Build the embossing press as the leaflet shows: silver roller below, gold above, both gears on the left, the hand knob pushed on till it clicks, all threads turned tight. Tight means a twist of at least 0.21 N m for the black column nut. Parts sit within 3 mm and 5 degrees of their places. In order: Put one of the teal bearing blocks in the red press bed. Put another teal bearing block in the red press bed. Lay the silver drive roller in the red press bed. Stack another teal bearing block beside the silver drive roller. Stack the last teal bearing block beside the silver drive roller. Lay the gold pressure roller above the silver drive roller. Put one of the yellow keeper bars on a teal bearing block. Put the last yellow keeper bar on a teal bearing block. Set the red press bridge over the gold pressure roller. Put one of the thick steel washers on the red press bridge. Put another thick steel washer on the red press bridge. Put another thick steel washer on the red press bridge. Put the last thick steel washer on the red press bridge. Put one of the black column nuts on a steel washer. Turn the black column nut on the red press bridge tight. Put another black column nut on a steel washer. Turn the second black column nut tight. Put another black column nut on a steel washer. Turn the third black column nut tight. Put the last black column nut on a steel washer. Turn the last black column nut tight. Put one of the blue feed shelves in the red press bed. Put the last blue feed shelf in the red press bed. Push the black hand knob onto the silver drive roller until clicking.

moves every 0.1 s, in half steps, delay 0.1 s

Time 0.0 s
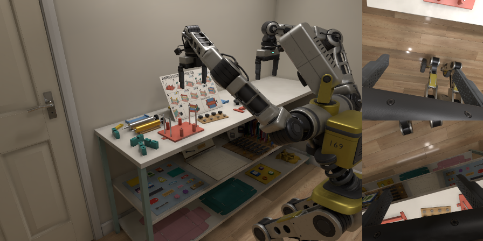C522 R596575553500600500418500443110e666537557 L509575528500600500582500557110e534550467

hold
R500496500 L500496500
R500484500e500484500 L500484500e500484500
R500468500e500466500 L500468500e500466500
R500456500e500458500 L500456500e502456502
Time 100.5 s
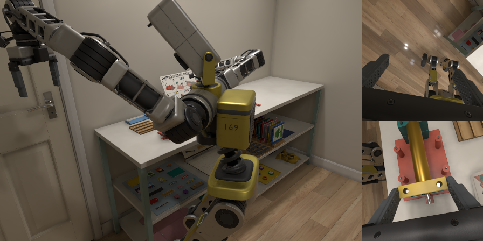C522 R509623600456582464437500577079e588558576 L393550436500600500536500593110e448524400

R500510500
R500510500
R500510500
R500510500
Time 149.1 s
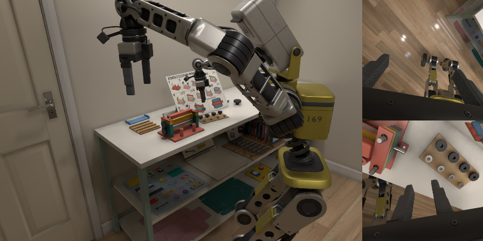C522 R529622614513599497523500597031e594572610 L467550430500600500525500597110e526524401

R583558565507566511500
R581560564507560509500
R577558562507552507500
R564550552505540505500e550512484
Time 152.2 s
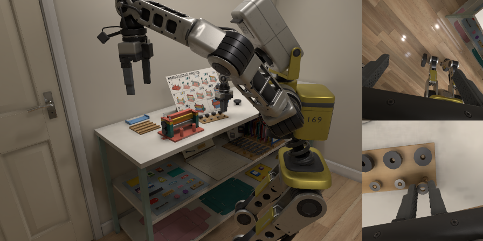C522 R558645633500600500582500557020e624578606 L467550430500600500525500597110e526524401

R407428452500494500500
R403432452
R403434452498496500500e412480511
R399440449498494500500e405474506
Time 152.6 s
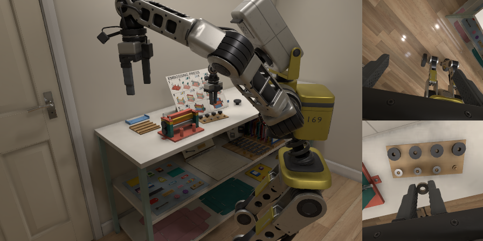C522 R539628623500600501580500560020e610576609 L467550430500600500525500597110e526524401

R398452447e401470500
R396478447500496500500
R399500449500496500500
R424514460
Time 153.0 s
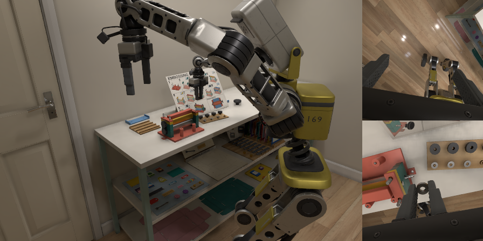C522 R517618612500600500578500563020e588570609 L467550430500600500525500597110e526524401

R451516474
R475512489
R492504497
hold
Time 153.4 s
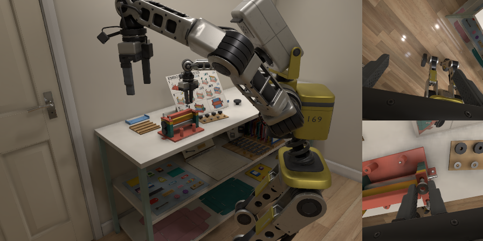C522 R505621605501600500577500563020e576570607 L467550430500600500525500597110e526524401

hold
R500500500500498500500
R502504502
R502508502
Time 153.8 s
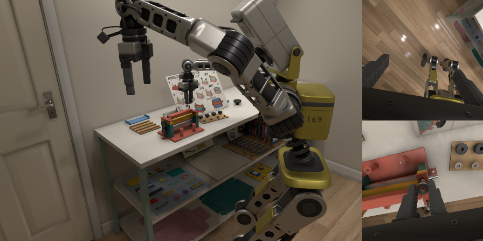C522 R505621605500600500577500564020e576570607 L467550430500600500525500597110e526524401

R502512500
R500512500
R500510500
R500510500
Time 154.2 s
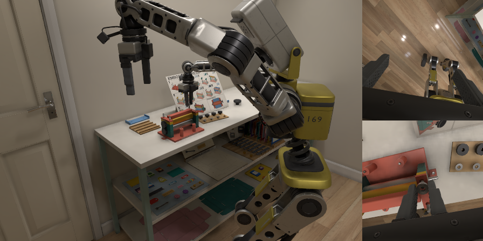C522 R505624605500600500577500564020e577571607 L467550430500600500525500597110e526524401

R502510500
R500510500
R500510500
R500510500
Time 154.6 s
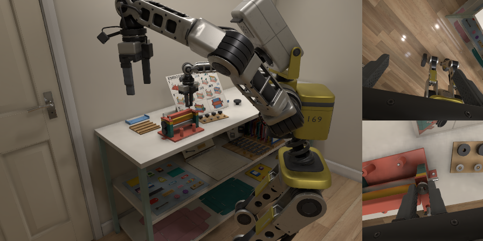C522 R505626605500600500577500564020e577571607 L467550430500600500525500597110e526524401

R500510500
R500510500
R498508500
R498506500
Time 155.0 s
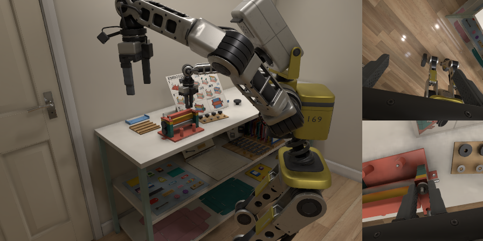C522 R505628605500600500577500564020e577572607 L467550430500600500525500597110e526524401

R500504498
hold
R502502500
R504502502
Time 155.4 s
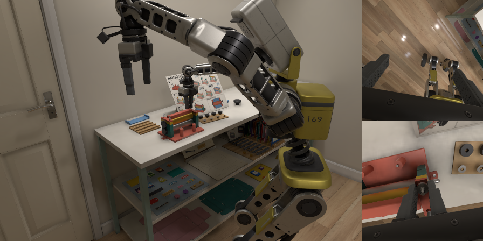C522 R505629605500600500577500564020e577572607 L467550430500600500525500597110e526524401

hold
R501502504
R500502504500500498500
hold
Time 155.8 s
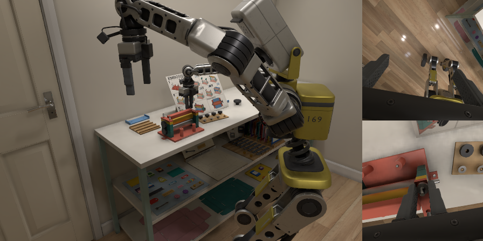C522 R505629605500600500577500564020e577572607 L467550430500600500525500597110e526524401

R500502502
R500504500
hold
hold
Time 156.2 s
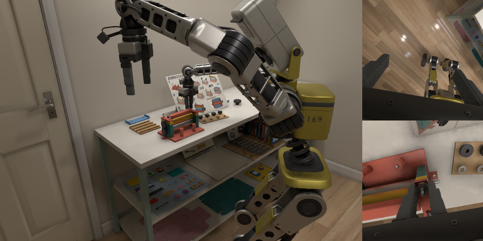C522 R505629605501600500577500564020e576573607 L467550430500600500525500597110e526524401

R502502500500500500511
hold
hold
hold
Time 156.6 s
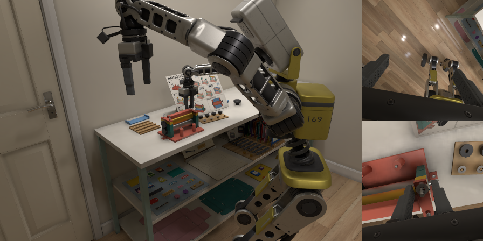C522 R505630605501600500577500564031e577573607 L467550430500600500525500597110e526524401

R498496500
R498478500
R503456504
R528444522500508500500
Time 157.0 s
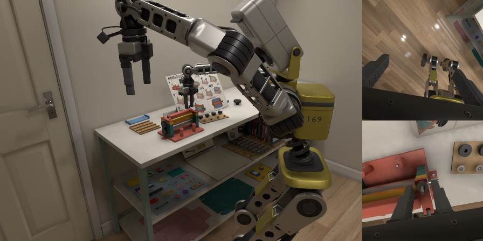C522 R505626605501600500577500564031e577572607 L467550430500600500525500597110e526524401

R554452539500520500500
R567502548500528500500
R566558550500530500500
R557590543500530500500
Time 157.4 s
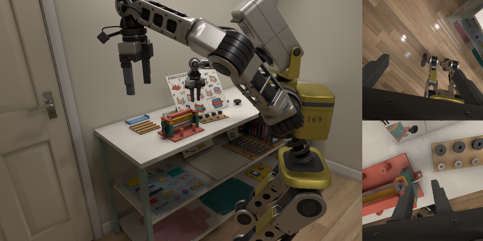C522 R516623614500600500586500551031e586571609 L467550430500600500525500597110e526524401

R546596536500526500500
R533578524500518500500
R522552517500510500500
R511524507
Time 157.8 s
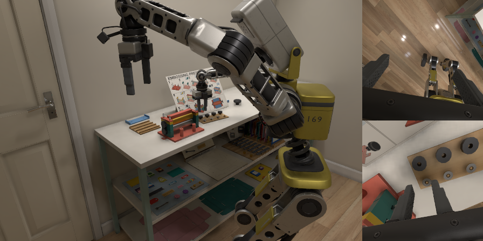C522 R525640621500600500593500536031e596576610 L467550430500600500525500597110e526524401

R504508502502502500500
hold
R500500500500500500500
R500500498
R501510488
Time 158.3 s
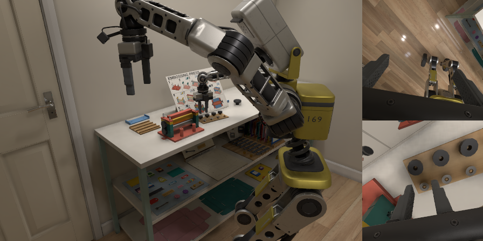C522 R526643622500600500594500534031e597577610 L467550430500600500525500597110e526524401

R505524478
R507536479
R506540481
R503536488
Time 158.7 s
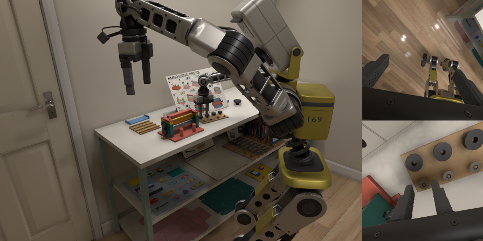C522 R527648618500600500594500534031e597578610 L467550430500600500525500597110e526524401

R502528496e496498501
R500514500
hold
R500500500
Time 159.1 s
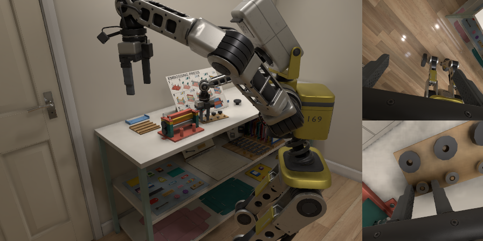C522 R528654617500600500594500534031e597578610 L467550430500600500525500597110e526524401

R500500500500500500478
hold
hold
hold
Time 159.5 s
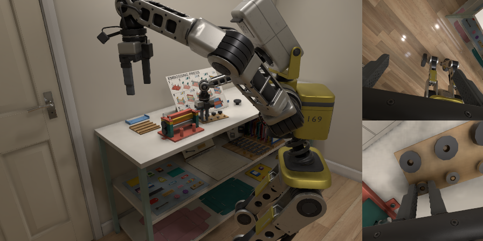C522 R528654617500600500594500534020e596578610 L467550430500600500525500597110e526524401

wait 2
R500478500
R498452498
R487422488498496500500
R475400475498490500500
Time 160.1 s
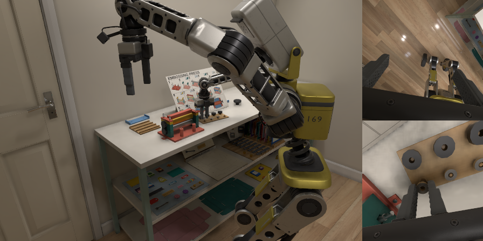C522 R528650617500600500594500534020e598577610 L467550430500600500525500597110e526524401

R462392461500488500500
R452396452500486500500
R439410438500484498500e434468492
R428430427500484498500
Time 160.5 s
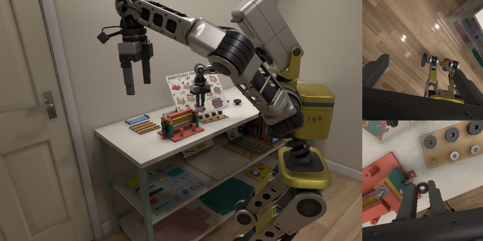C522 R520626609500600500590501543020e592573610 L467550430500600500525500597110e526524401

R417462417498484500500
R412492411498484500500
R411510408500484500500
R411514408500486500500
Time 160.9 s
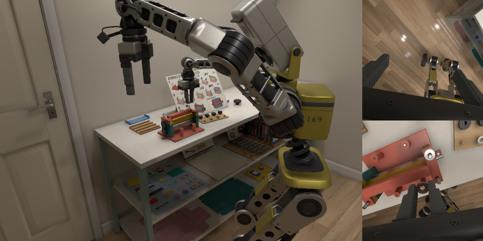C522 R503617591501600499584500553020e573568605 L467550430500600500525500597110e526524401

R412516411500488500500e406492444
R419516418500488502500
R439512438500492502500
R459508459500496502500
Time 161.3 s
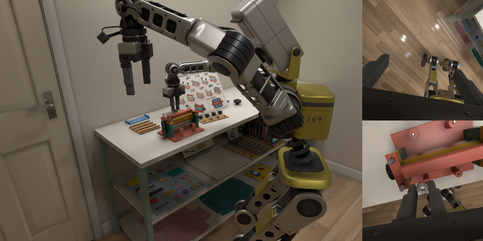C522 R484620571502600499579499562020e552567593 L467550430500600500525500597110e526524401

R478504479
R493502493500498500500
R500500500
hold
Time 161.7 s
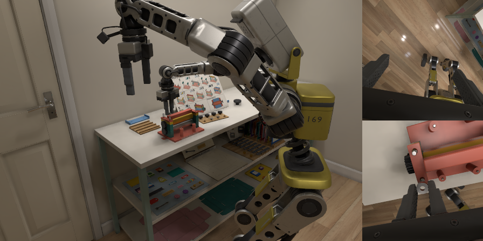C522 R478621565501600499577499564020e546567588 L467550430500600500525500597110e526524401

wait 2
R500502500
R500506500502500502500
R500510500504500502500
R500510500
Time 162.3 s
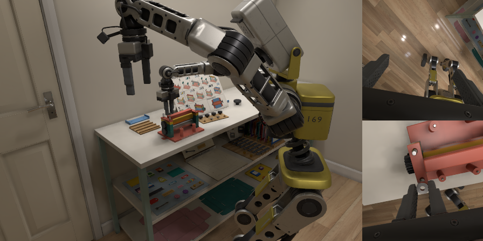C522 R478622565501600500577499564020e546568588 L467550430500600500525500597110e526524401

R500510500
R500512500
R500512500
R500510500
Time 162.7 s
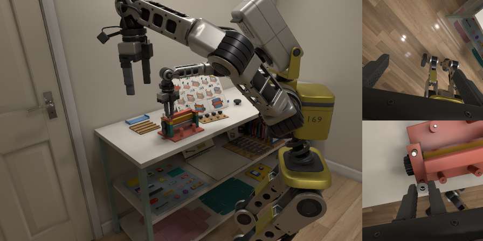C522 R478624565500600501577499564020e546568588 L467550430500600500525500597110e526524401

R500510500
R500510500
R500510500
R500510500
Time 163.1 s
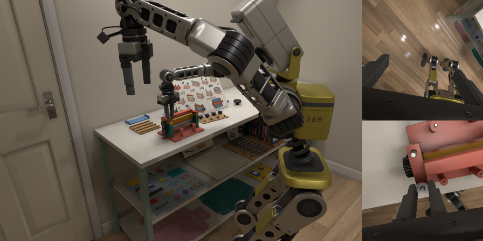C522 R478626565500600501577499564020e546570588 L467550430500600500525500597110e526524401

R500510500
R498506500
R498504500
R500504498
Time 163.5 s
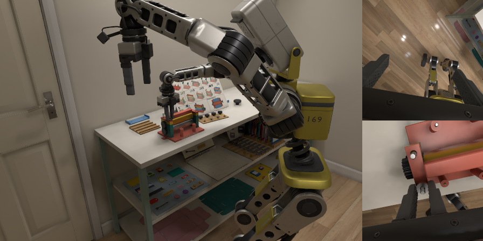C522 R478628565500600501577499564020e546570588 L467550430500600500525500597110e526524401

R502504498
hold
R502504502
R501502504
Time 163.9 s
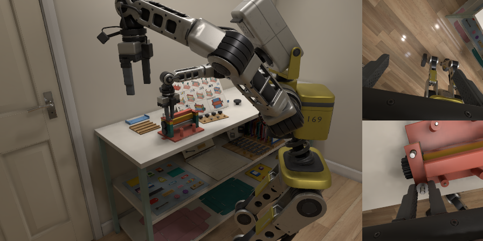C522 R478629565500600501577499564020e546571588 L467550430500600500525500597110e526524401

R500502504
R498502504
R498502502
R500502502
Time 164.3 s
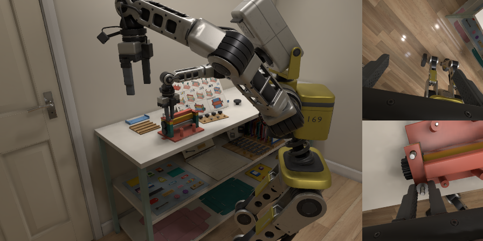C522 R478629565500600501577499564020e546571588 L467550430500600500525500597110e526524401

R500502500
hold
hold
R500500500500500500512
hold
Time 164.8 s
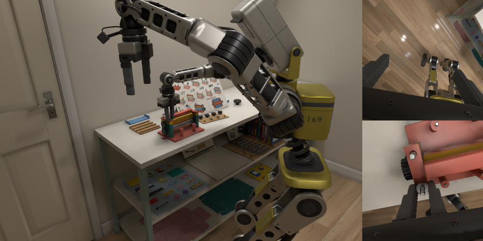C522 R478629565500600501577499564020e546571588 L467550430500600500525500597110e526524401

hold
R500500500
R500490500
R500470500
R513452512500504500500
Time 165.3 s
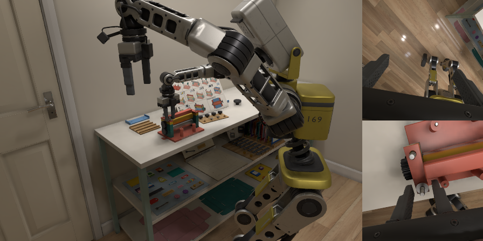C522 R478629565500600501577499564032e546571588 L467550430500600500525500597110e526524401

R536444535500510500500
R559456562500514502500
R575478580500518500500
R584494587500522500500
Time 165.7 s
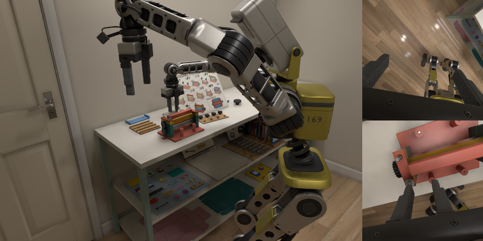C522 R485618573499600501581500559032e554566595 L467550430500600500525500597110e526524401

R588498587500524500500
R588502587498524498500
R586508589498526498500
R584518587500526500500
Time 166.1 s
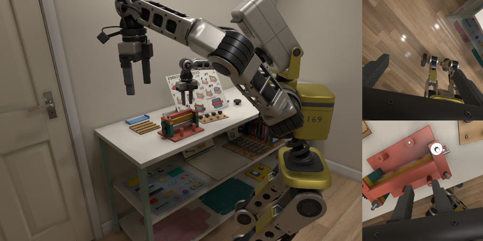C522 R504617592500600501590500543032e575568606 L467550430500600500525500597110e526524401

R584530585500526500500
R581544582500524500500
R577556578500524498500
R570566571500522498500
